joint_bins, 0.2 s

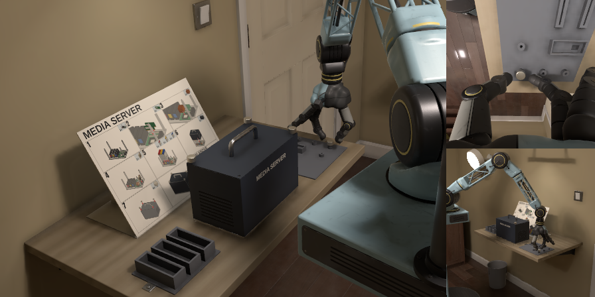R joints 41 51 0 95 0 34 -49, 598 -457 51, 0 1 -100, 99 14 0, 33, tips 0 -29 176, 30 123 158, 0 27 179, -30 122 159. Torso joints 571. Base. Camera -271 776 796, 66 -59 -46, -70 -71 -8

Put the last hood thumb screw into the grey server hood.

128 132 128 127 128 125 128 55 128 128 128 128 128 128 128 128 128 128 128 128 128 128 128 128
